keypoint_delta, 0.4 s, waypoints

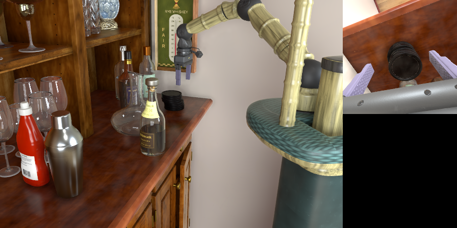R 60 390 1507, -1 100 0, -42 -1 -91, 110. Camera 540, 0 35 94, 100 -1 0

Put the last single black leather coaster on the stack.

done
